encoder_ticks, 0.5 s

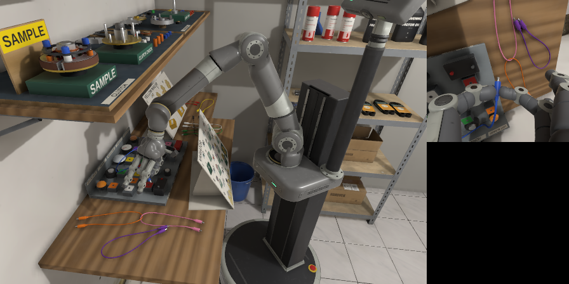R joints 39 23 23 108 -4 43 -77, 616 -137 1004, 30 13 -95, 69 65 31, 4, tips 0 -15 159, 30 95 176, 0 12 161, -30 104 173. Torso joints 753. Base. Camera 728 691 1714, -36 -75 -56, -91 42 2
2490,2306,2305,3279,2001,2536,1167,4,0,-15,159,30,95,176,0,12,161,-30,104,173,753,0,0,2048

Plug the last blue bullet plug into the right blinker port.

2642,2281,2326,3303,1974,2401,915,0,0,4,146,30,95,176,0,-18,139,-30,108,170,753,0,0,2048
